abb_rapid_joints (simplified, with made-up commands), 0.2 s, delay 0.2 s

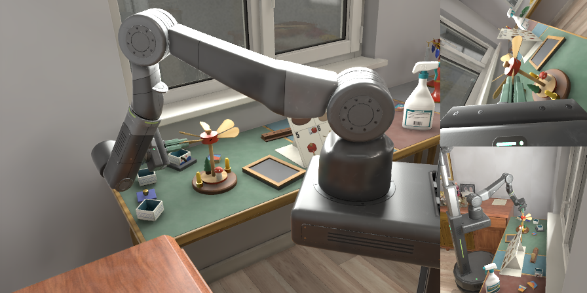R joints -8 77 72 -51 101 26, 541 -148 173, -52 -84 -16, -47 45 -76, 2. Torso joints 507. Base. Camera 30 753 645, 36 -83 -43, -93 -36 -9
MoveAbsJ [-7.7,76.7,71.7,-50.5,100.9,26.4], v10, fine, tool0;
g_MoveTo 1.8;
Set_torso [506.9];
Set_base [0.0,0.0,0.0];

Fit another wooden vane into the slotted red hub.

MoveAbsJ [-7.7,76.8,71.8,-50.6,100.9,26.5], v10, fine, tool0;
g_MoveTo 12.8;
Set_base [-0.1,0.1,0.0];
